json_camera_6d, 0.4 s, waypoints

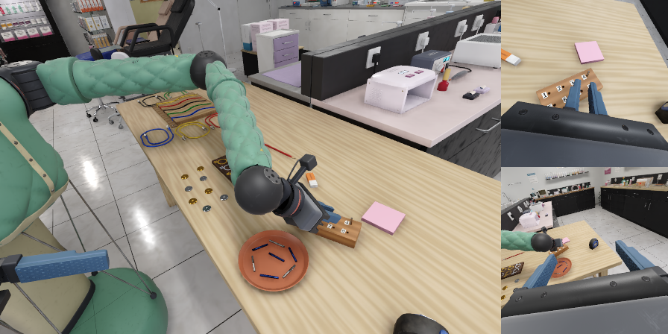R -141 124 214, 95 -6 31, 30 46 -84, 110. L 179 105 577, 79 30 53, 33 52 -79, 16. Camera 511, -10 -81 -57
{"right": {"position": [-0.141, 0.124, 0.214], "rotation": [0.093, -0.886, -0.453, 0.300, 0.459, -0.836], "gripper": 0.110}, "left": {"position": [0.179, 0.105, 0.577], "rotation": [0.517, -0.796, -0.315, 0.326, 0.523, -0.788], "gripper": 0.016}}

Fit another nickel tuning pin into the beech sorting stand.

{"right": {"position": [-0.141, 0.124, 0.214], "rotation": [0.093, -0.887, -0.453, 0.299, 0.459, -0.837], "gripper": 0.110}, "left": {"position": [0.136, 0.110, 0.574], "rotation": [0.851, -0.426, -0.308, -0.004, 0.581, -0.814], "gripper": 0.016}}
